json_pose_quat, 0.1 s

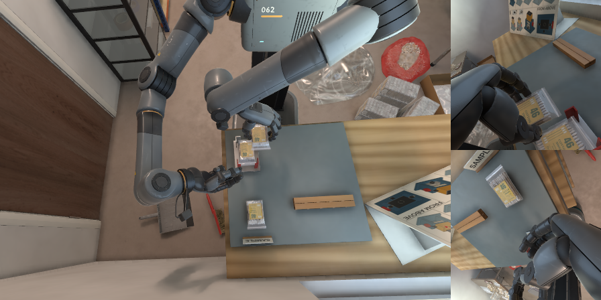R 555 -133 160, -45 89 -2, 3 -1 -100, 26, tips 17 26 124, 25 68 124, 6 68 125, -13 40 67. L 423 -68 128, 20 5 -98, 10 -100 -3, 48, tips 17 -14 123, 26 -78 125, 6 -78 124, -17 -98 121. Base. Camera 713 -107 786, -34 -9 -94, -8 99 -7
{"right": {"position": [0.555, -0.133, 0.160], "rotation": [0.684, -0.692, -0.173, 0.155], "gripper": 0.026, "thumb": [0.017, 0.026, 0.124], "index": [0.025, 0.068, 0.124], "middle": [0.006, 0.068, 0.125], "ring": [-0.013, 0.040, 0.067]}, "left": {"position": [0.423, -0.068, 0.128], "rotation": [0.019, -0.994, -0.046, -0.102], "gripper": 0.048, "thumb": [0.017, -0.014, 0.123], "index": [0.026, -0.078, 0.125], "middle": [0.006, -0.078, 0.124], "ring": [-0.017, -0.098, 0.121]}, "base": [0.000, 0.000, 0.000]}

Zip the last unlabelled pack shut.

{"right": {"index": [0.025, 0.069, 0.125]}, "left": {"position": [0.430, -0.079, 0.125], "rotation": [0.018, -0.994, -0.046, -0.097], "gripper": 0.033, "thumb": [0.019, -0.032, 0.121], "index": [0.025, -0.067, 0.123], "middle": [0.006, -0.070, 0.123]}}
